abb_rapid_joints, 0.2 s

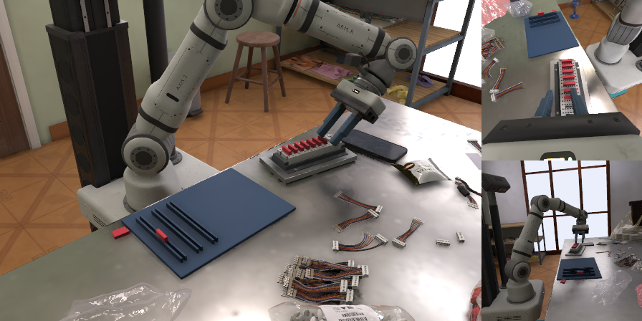R joints -42 25 87 -23 108 -31, 430 218 816, -21 -69 -70, -96 28 1, 34. Torso joints 159. Camera 871 -530 1271, -58 62 -52, 72 69 1
MoveAbsJ [-41.7,24.8,87.4,-23.2,107.6,-31.4], vmax, fine, tool0;
g_MoveTo 33.8;
Set_torso [158.9];

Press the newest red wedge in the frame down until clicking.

MoveAbsJ [-41.7,24.9,88.4,-23.1,105.9,-30.6], vmax, fine, tool0;
Set_torso [158.0];
